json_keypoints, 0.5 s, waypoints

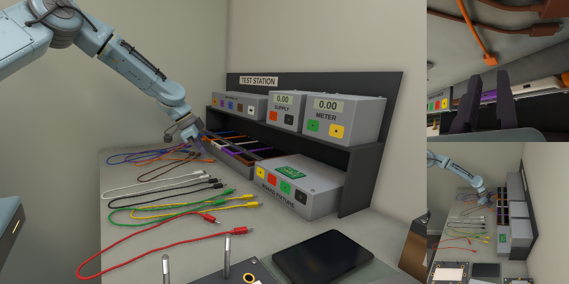R 669 206 46, 46 -26 -85, 47 88 -1, 20. Base. Camera 380 -433 275, 44 85 -28, 89 -45 2
{"arm": {"points": [613.5, 236.6, 148.0, 659.3, 188.6, 46.1, 678.0, 223.4, 45.7]}, "base": [0.0, 0.0, 0.000]}

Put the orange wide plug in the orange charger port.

{"arm": {"points": [628.0, 228.6, 118.3, 674.4, 180.1, 16.6, 694.0, 217.9, 16.5]}, "base": [0.0, -0.2, 0.000]}
